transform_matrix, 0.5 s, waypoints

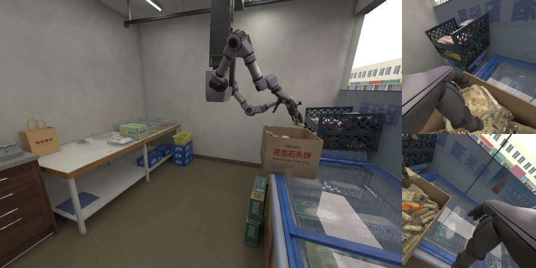R 515 -282 505, 0 0 -100, 100 0 0, 96, tips 15 -12 123, 26 105 124, 5 106 125, -16 106 122, -40 102 103. L 674 78 374, 27 -24 -93, -46 -88 9, 77, tips 15 -1 125, 25 -91 126, 5 -95 126, -15 -94 121, -37 -89 109. Base. Camera 411 -1467 651, -36 89 -27, 93 37 1
right matrix: 0.000 1.000 -0.002 0.515 1.000 0.000 -0.002 -0.282 -0.002 -0.002 -1.000 0.505; gripper: 0.096; thumb: 0.015 -0.012 0.123; index: 0.026 0.105 0.124; middle: 0.005 0.106 0.125; ring: -0.016 0.106 0.122; little: -0.040 0.102 0.103
left matrix: 0.845 -0.461 0.273 0.674 -0.403 -0.882 -0.242 0.078 0.353 0.095 -0.931 0.374; gripper: 0.077; thumb: 0.015 -0.001 0.125; index: 0.025 -0.091 0.126; middle: 0.005 -0.095 0.126; ring: -0.015 -0.094 0.121; little: -0.037 -0.089 0.109
base: 0.000 0.000 0.000

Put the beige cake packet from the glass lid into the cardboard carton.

right matrix: 0.000 1.000 0.000 0.516 1.000 0.000 0.000 -0.282 0.000 0.000 -1.000 0.505
left matrix: 0.845 -0.460 0.273 0.674 -0.403 -0.883 -0.240 0.078 0.351 0.093 -0.932 0.374; gripper: 0.062; thumb: 0.015 -0.022 0.125; index: 0.027 -0.086 0.126; middle: 0.005 -0.085 0.125; ring: -0.019 -0.093 0.121; little: -0.035 -0.087 0.110
base: -0.027 -0.038 0.083
